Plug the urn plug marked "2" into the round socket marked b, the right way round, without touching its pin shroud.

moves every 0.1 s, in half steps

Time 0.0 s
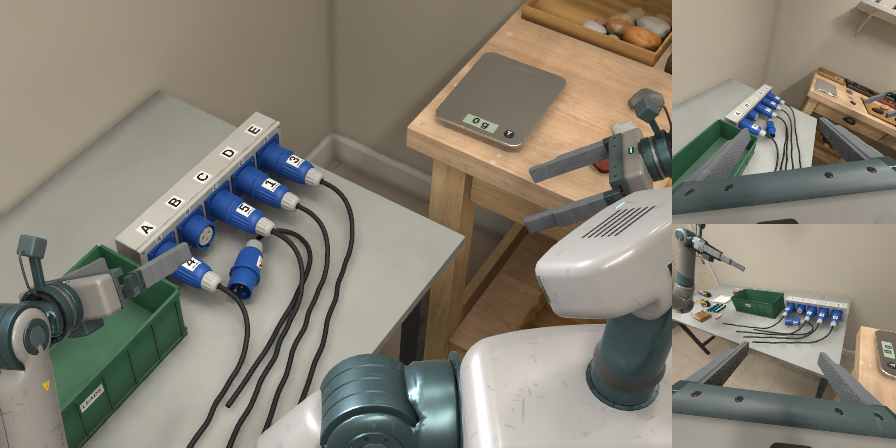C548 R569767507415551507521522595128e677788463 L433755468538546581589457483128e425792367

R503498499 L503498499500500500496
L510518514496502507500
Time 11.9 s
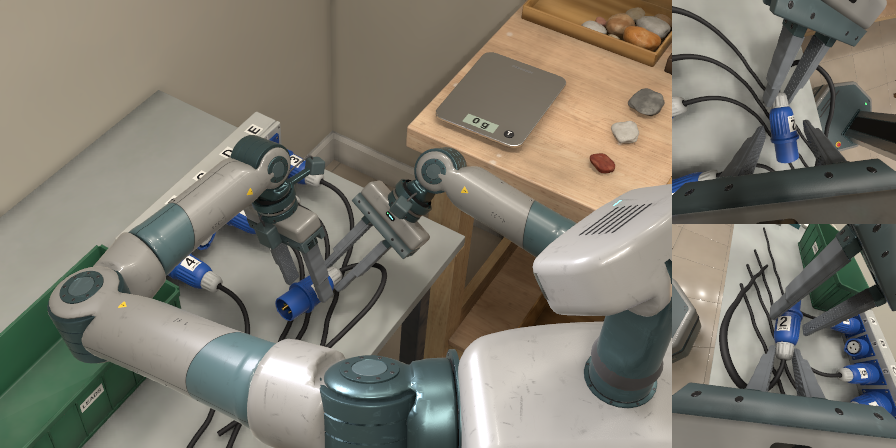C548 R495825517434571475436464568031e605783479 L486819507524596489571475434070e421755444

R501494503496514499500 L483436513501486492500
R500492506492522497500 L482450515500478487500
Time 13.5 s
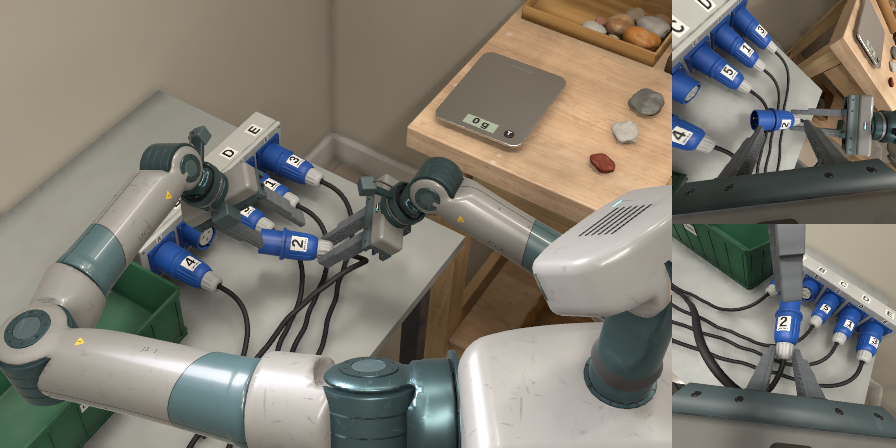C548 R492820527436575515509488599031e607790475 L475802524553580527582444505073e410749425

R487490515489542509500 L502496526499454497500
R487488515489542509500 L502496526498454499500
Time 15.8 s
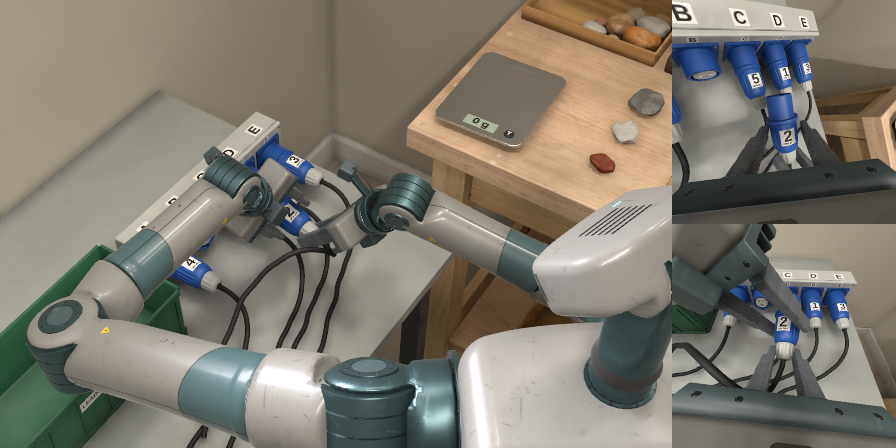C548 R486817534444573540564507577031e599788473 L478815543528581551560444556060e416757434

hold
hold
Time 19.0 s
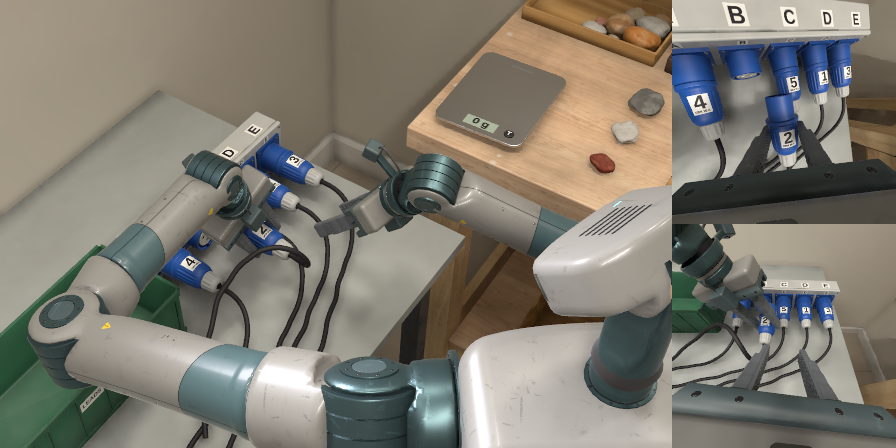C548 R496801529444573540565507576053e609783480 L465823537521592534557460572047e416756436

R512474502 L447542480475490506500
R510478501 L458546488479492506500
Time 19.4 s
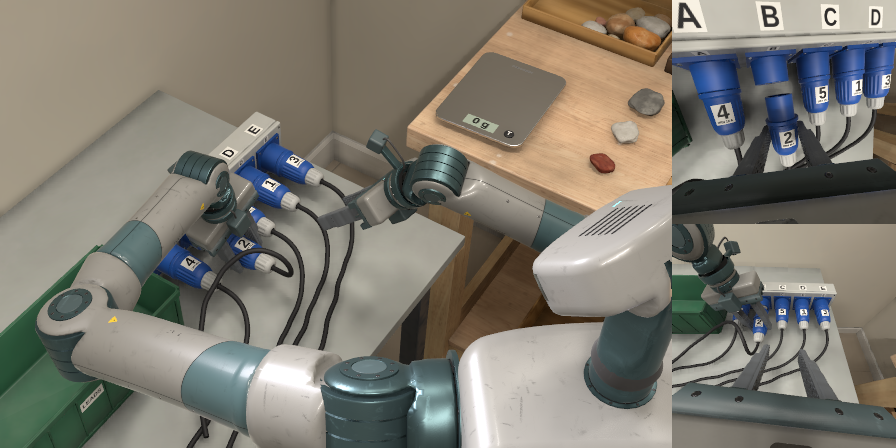C548 R497798530445573540565507576053e610781481 L457831535517596524554471579047e418757439

L489516496496498501500
L497504497497500501500
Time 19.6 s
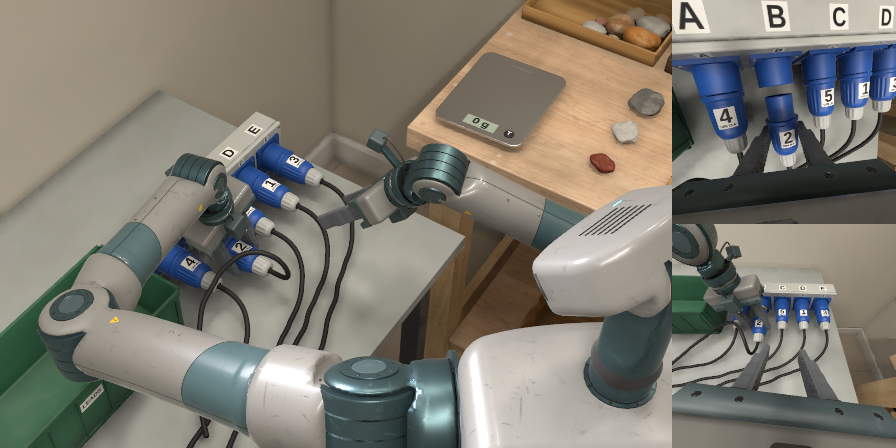C548 R497798530445573540565507576053e610781481 L456833535517596523554472579047e418757439

hold
L501496498
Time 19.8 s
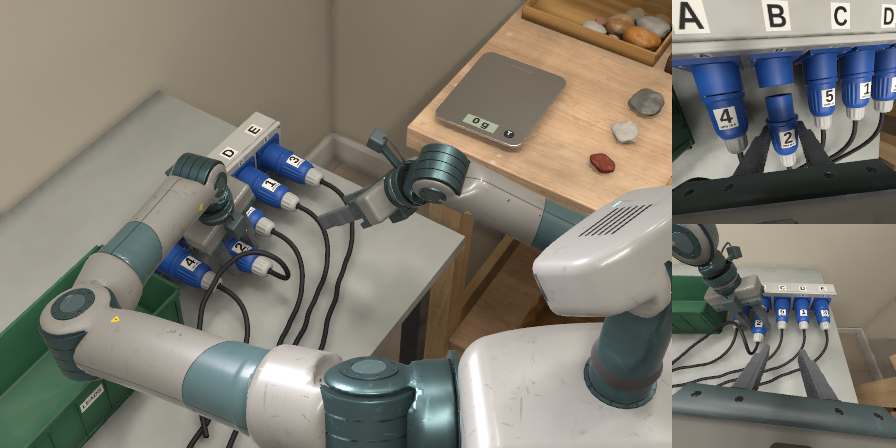C548 R497797530445573540565507576053e610781481 L456833535517596522554472579047e419757439

R503498499
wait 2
L494496504
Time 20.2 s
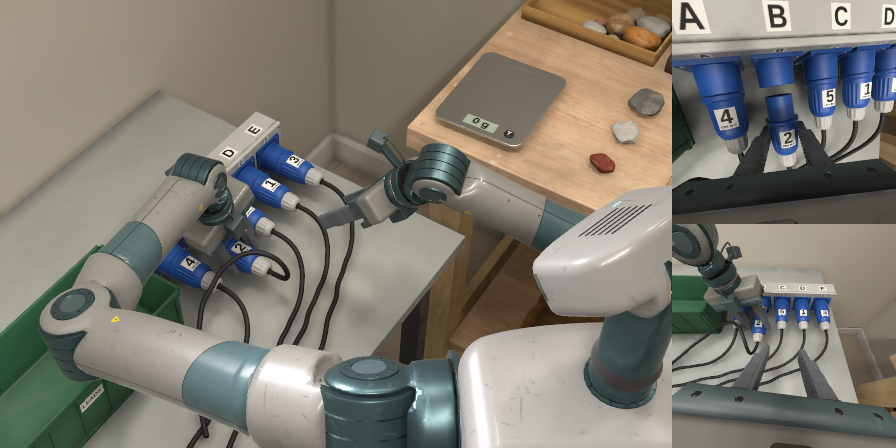C548 R497798530445573540565507576053e610781481 L456833535516596522554472579047e419757439

L488494511
L485494512
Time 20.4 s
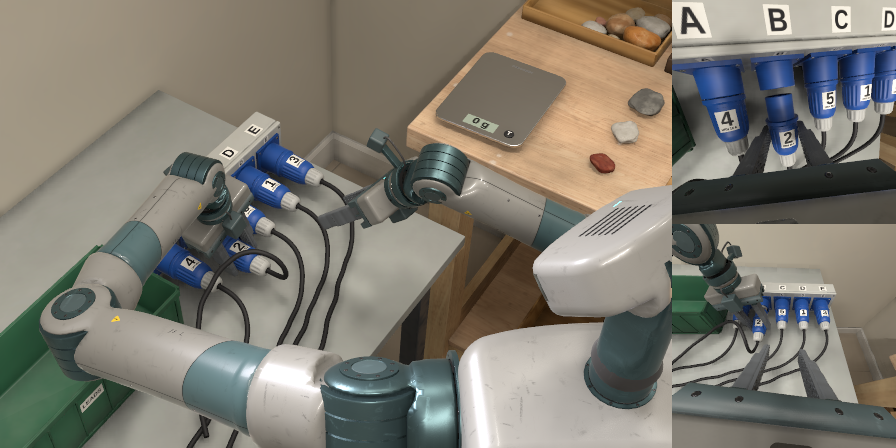C548 R497798530445573540565507576053e610781481 L455833536516596522554472579047e419757440

L486494510
L487496506502498501500
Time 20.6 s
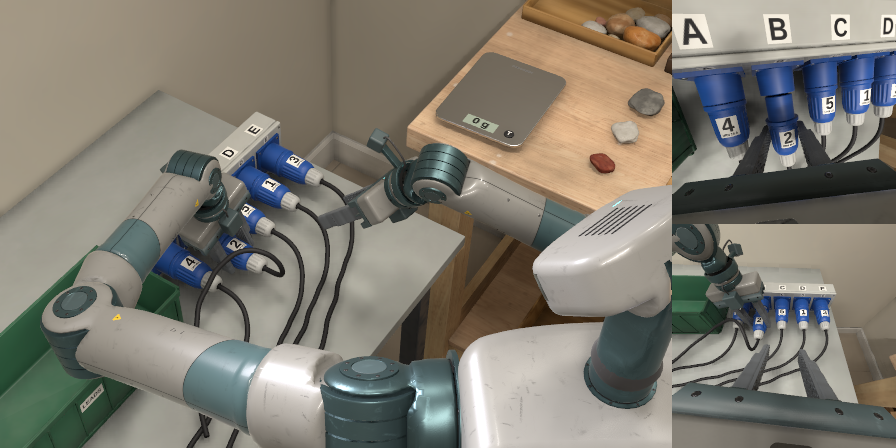C548 R497798530445573540565507576053e610781481 L454833537517596522554472579047e419757440

L489496507
L489496507
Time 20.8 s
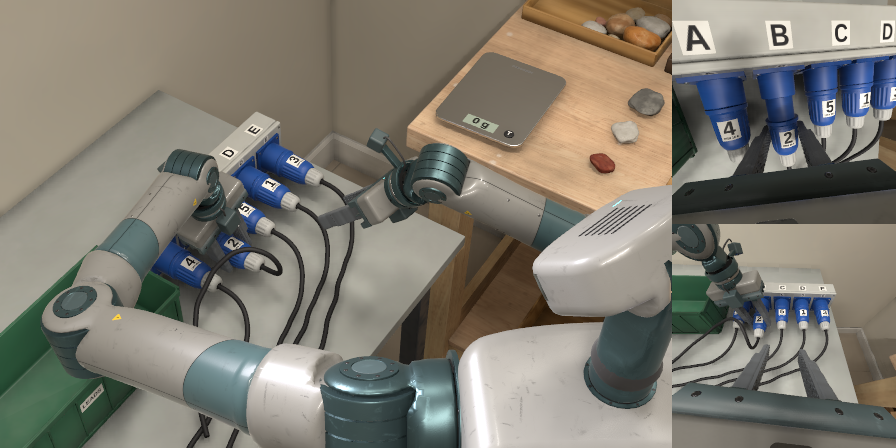C548 R497798530445573540565507576053e610781481 L453833537516596523554472580047e419757440

L489496507
hold
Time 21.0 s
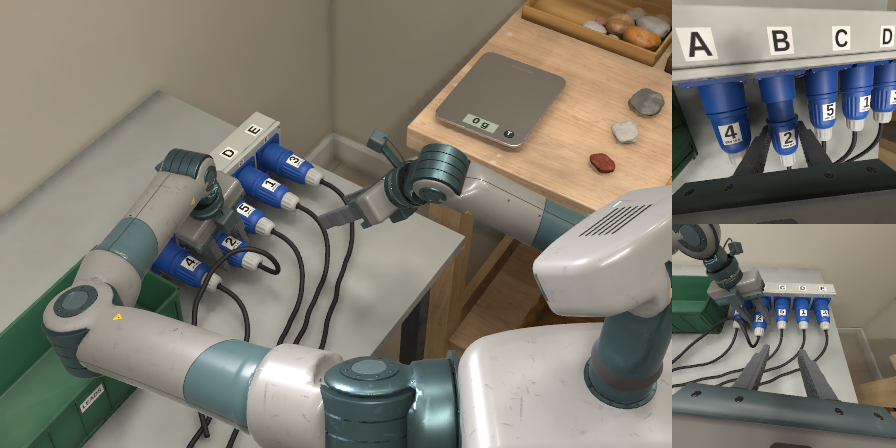C548 R497798530445573540565507576053e610781481 L451833538516596523553472580047e420757441

hold
hold
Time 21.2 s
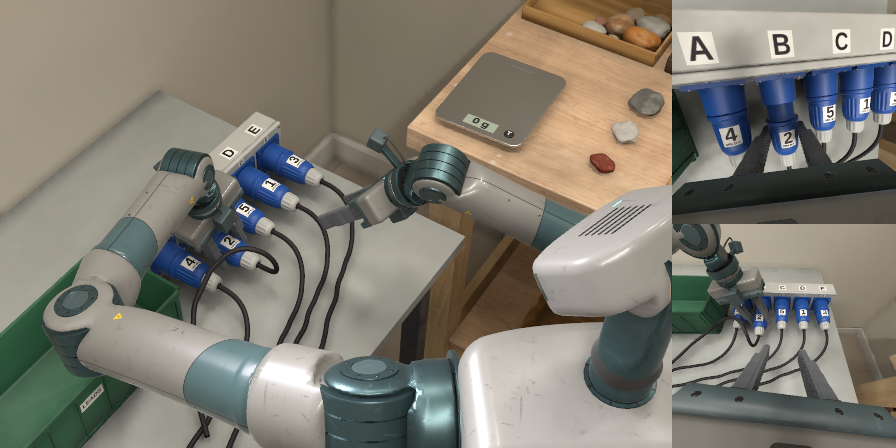C548 R497798530445573540565507576053e610781481 L451833539516596523553472580047e420757441

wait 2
L492496504
L487496508
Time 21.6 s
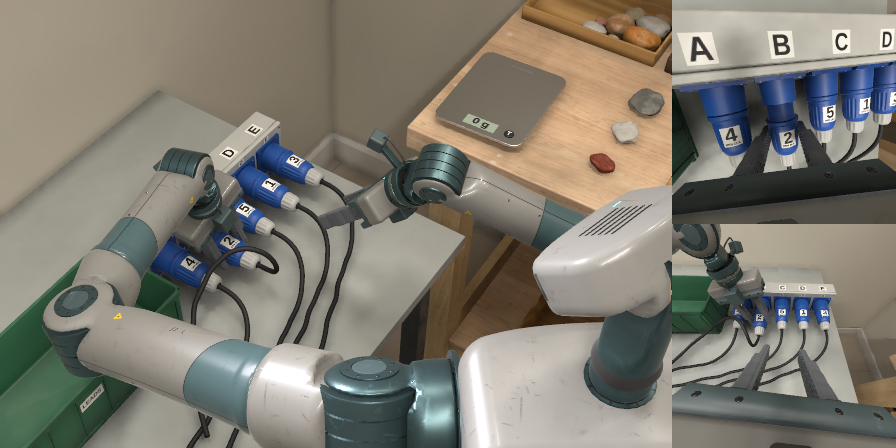C548 R497798530445573540565507576053e610781481 L451833539516596523553472580047e420757441

L481494513
L476496515
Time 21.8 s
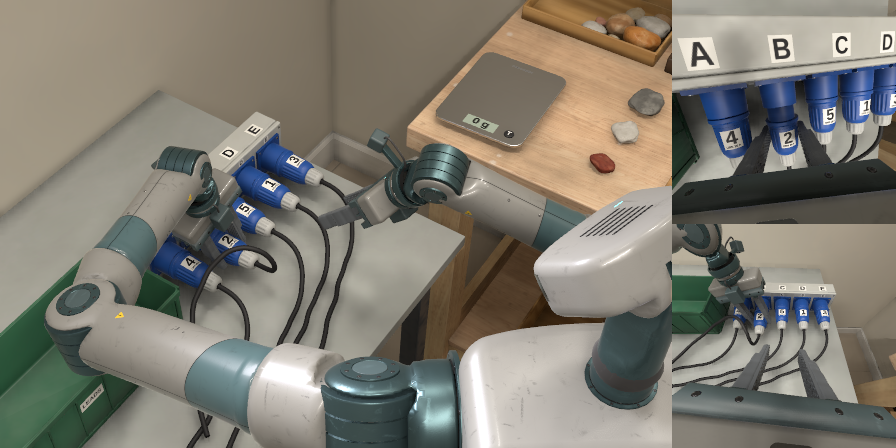C548 R497797530445573540565507576053e610781481 L450833539517596522553472580047e420757442

L470496520
L468496521
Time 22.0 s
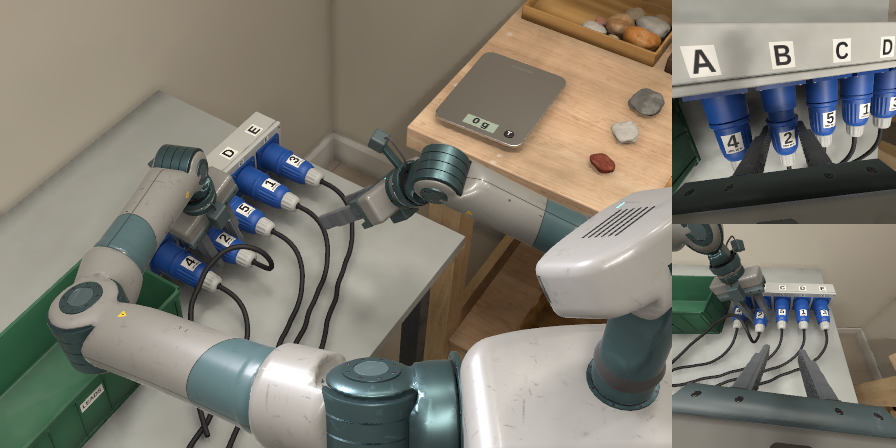C548 R497797530444573540565507576053e610781481 L449833540517596521553472580047e421757443

L465496522
L460496527
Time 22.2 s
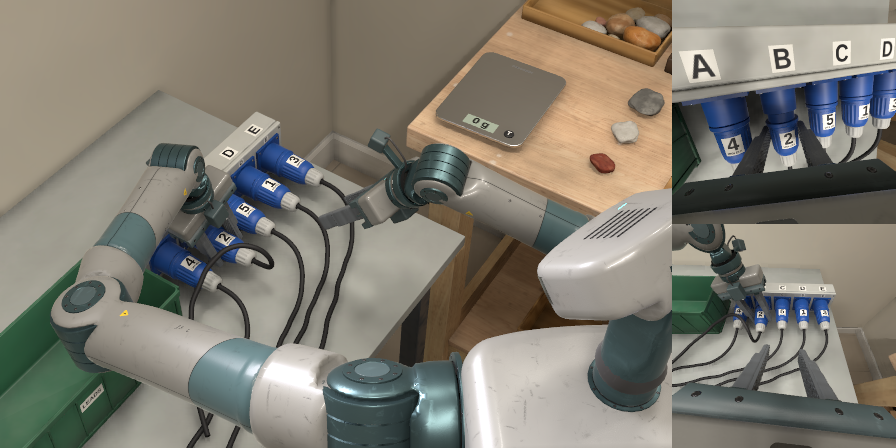C548 R497797529444573540565507576053e610781481 L448833541519596521554472580048e422758443

L457496528
L454496529
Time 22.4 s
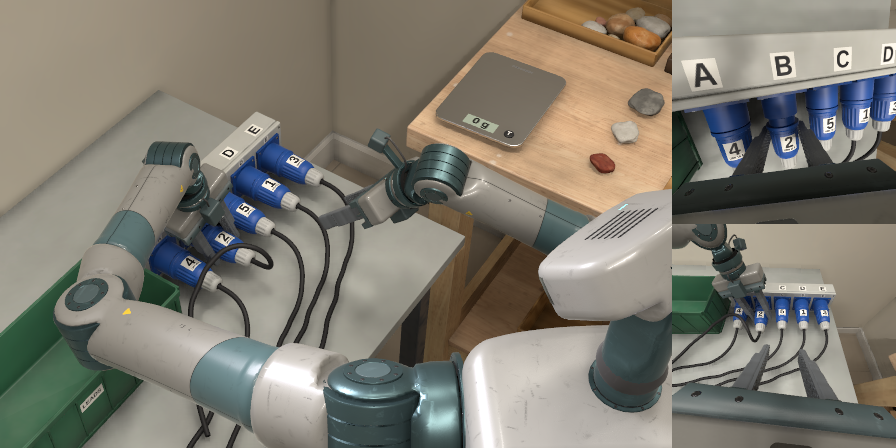C548 R497797530444573540565507576053e610781481 L447833541519596520553473580048e422758444

L449496534
L446496535
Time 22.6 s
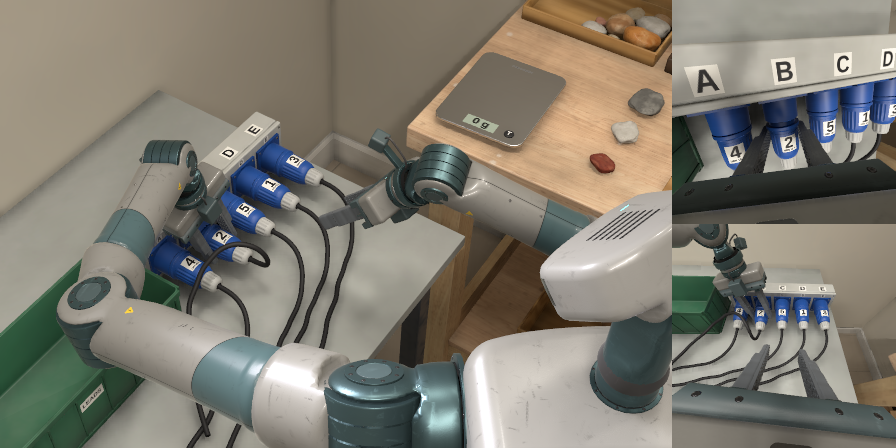C548 R498797529444573540565507576053e610781481 L446833542519596520553473580048e423758445

hold
hold
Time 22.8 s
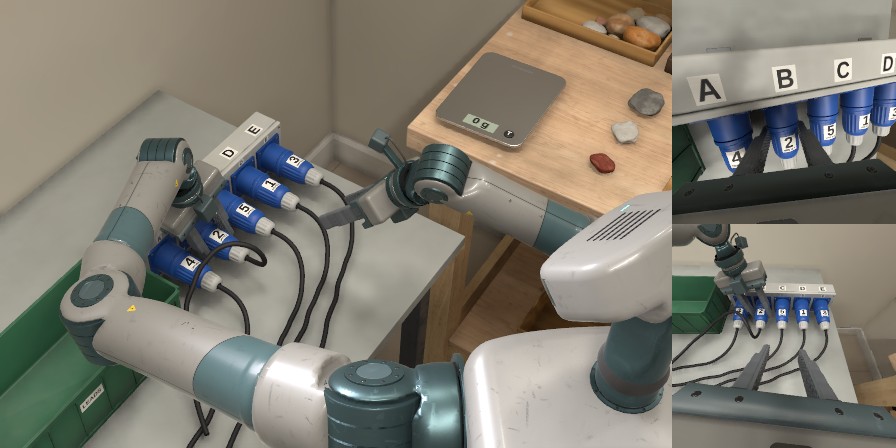C548 R498797529444573540565507576053e610781481 L444833543520596519554473580048e424758446

hold
L462496525
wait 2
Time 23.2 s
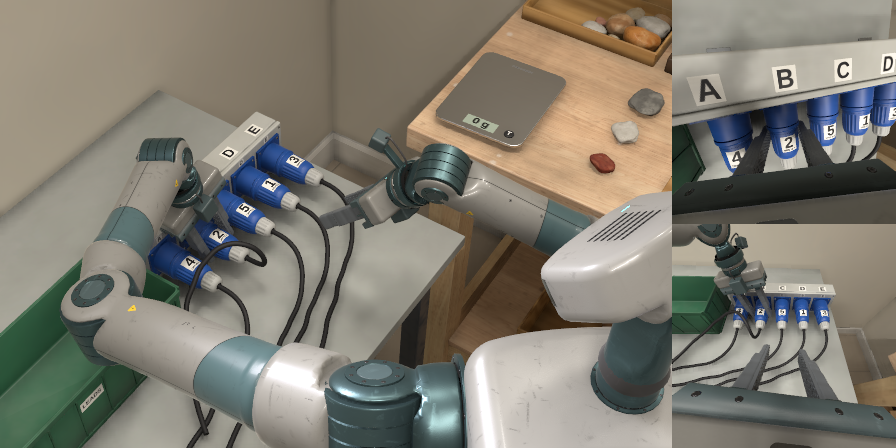C548 R498797529444573540565507576053e610781481 L444833543520596519554473580048e424758446

L476496515
L489496507
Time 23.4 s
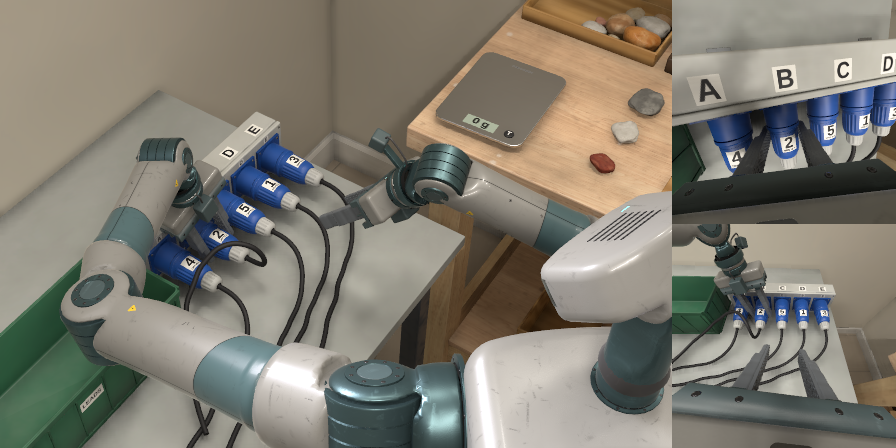C548 R498797530444573540565507576053e610781481 L444833543520596520554473580048e423758446

L498496499
L506496494504498506500
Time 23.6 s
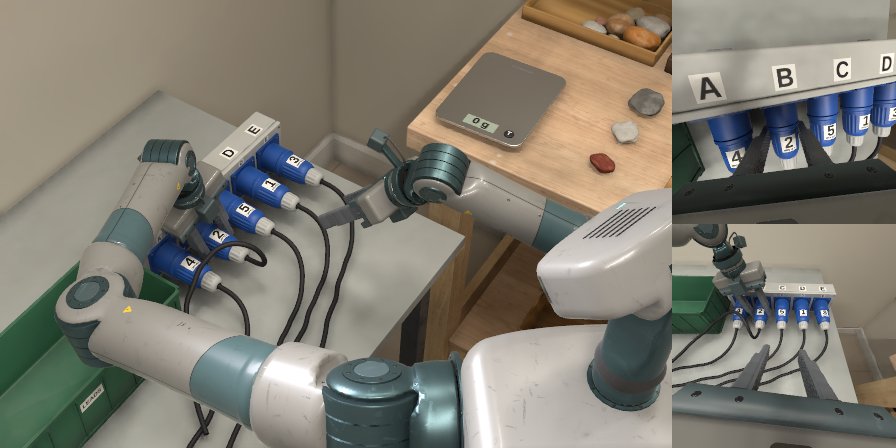C548 R497798530444573540565507576053e610781482 L444833543517596521554473580048e422758445

L506494494
L509494492
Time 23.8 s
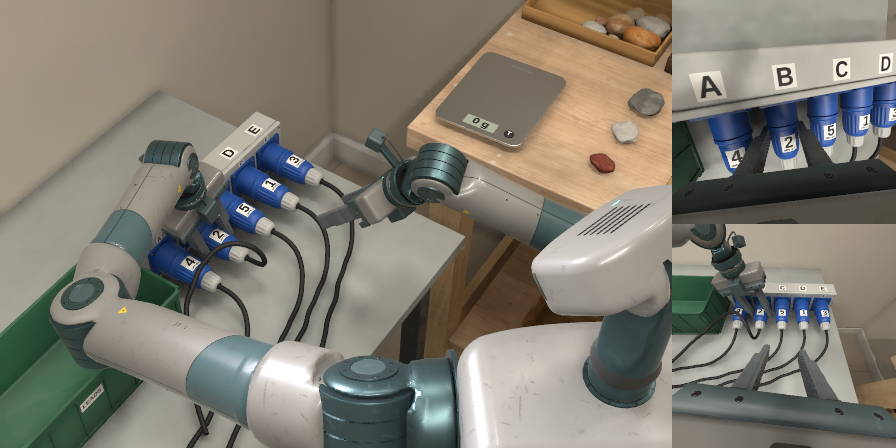C548 R497798530445573540565507576053e610781482 L444833543516596522554472580048e421757444

hold
hold
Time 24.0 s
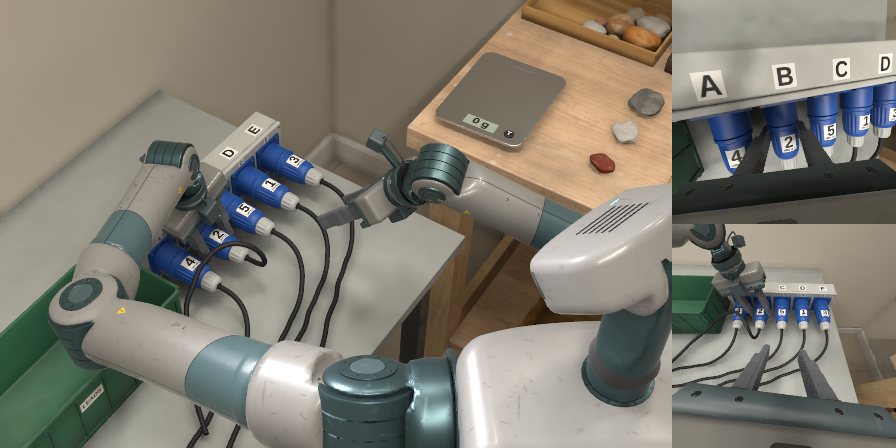C548 R497798530445573540565507576053e610781482 L444833543516596523554472580048e421757443

hold
L509494492500500500510
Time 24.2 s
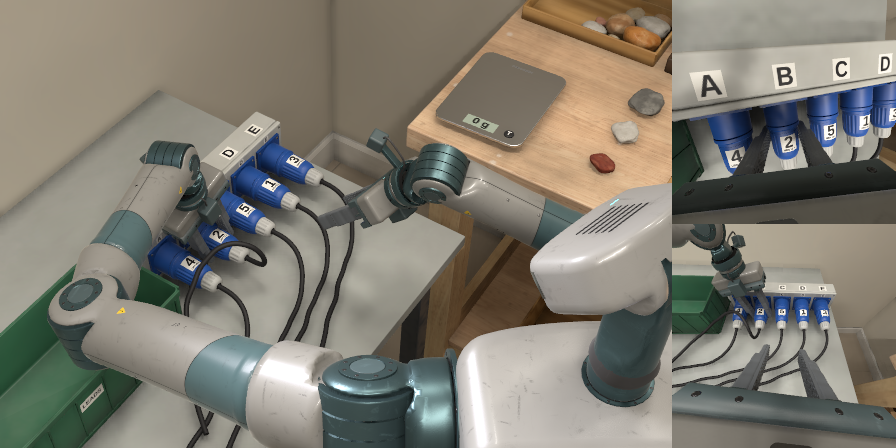C548 R497798530445573540565507576053e611781482 L444833543515596523554472580048e421757443

L509494491499500497508
hold
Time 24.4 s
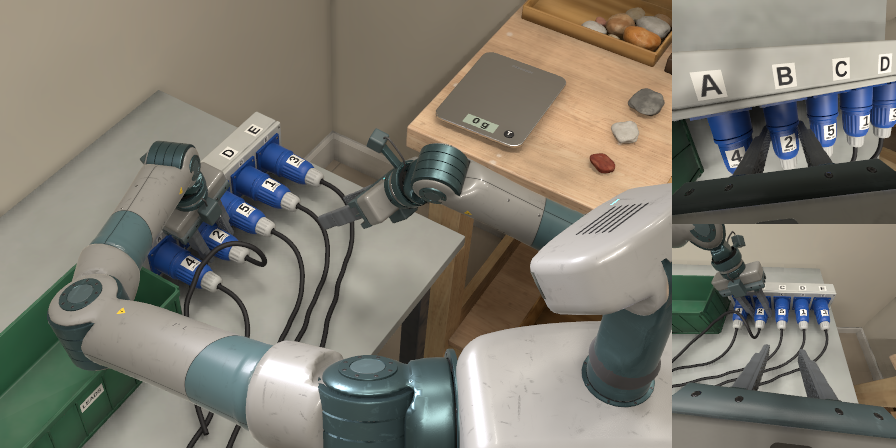C548 R497798530445573540565507576053e611781482 L444833543515596523554472580048e421757443

R501496498 L509494492
hold
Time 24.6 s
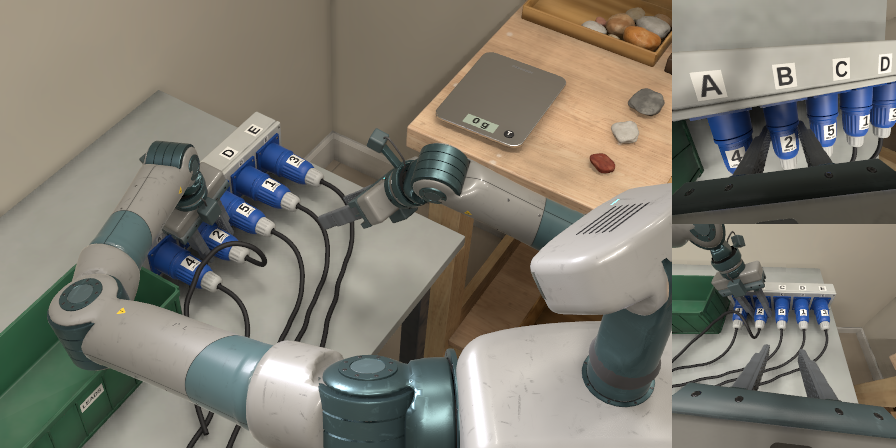C548 R497798530445573540565507576053e611781481 L444833543516596523554472580048e421757443

hold
L503492492500500500500
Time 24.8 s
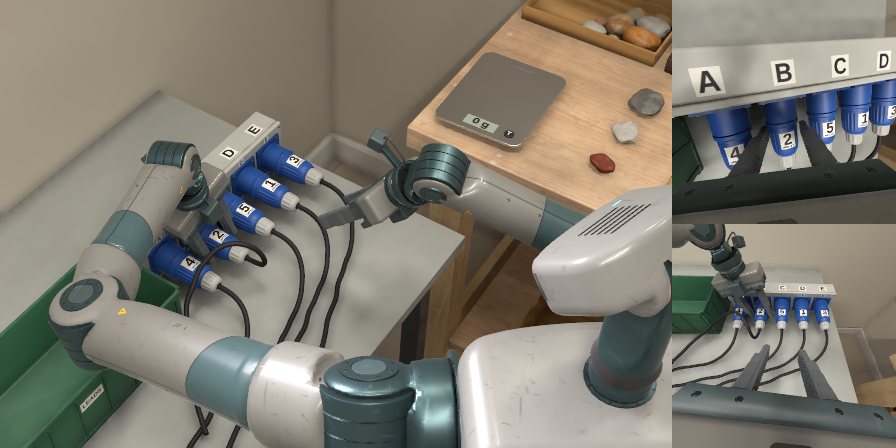C548 R497797530445573540565507576053e610781481 L445832543516596523554472580056e421757443

L494472494
L487444489500500500504
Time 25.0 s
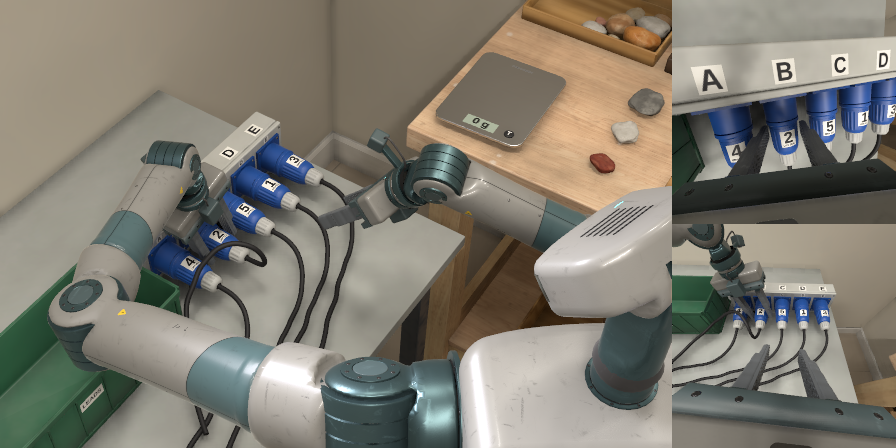C548 R497797530444573540565507576053e610781481 L445832542516596523554472580056e421757443

R503498499 L484416484
L487402481500500500520
